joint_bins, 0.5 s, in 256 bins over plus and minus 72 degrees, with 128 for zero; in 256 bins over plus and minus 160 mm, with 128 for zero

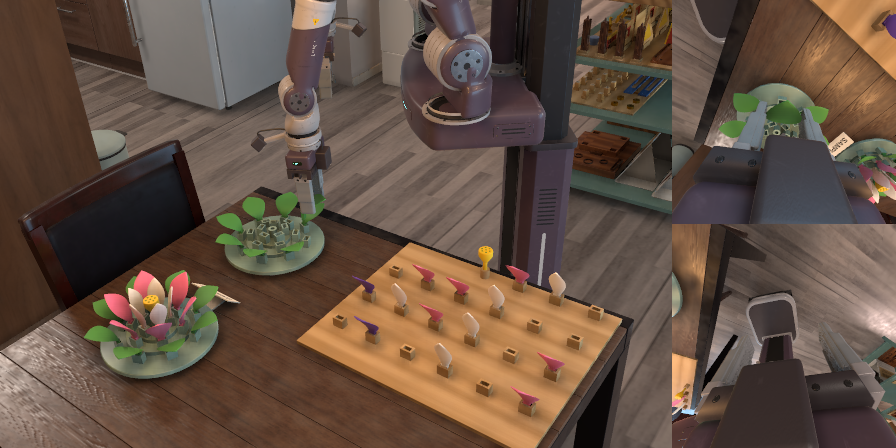R joints -11 6 21 128 0 25 11, 323 -138 211, 0 0 -100, 0 -100 0, 94. L joints 12 16 38 110 -2 18 155, 350 250 128, -3 0 -100, 27 96 0, 47. Torso joints 709. Base. Camera 239 1498 872, 5 -84 -54, -100 -1 -7

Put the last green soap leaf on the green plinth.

128 128 128 128 128 128 128 255 128 130 129 127 128 125 128 102 128 128 128 128
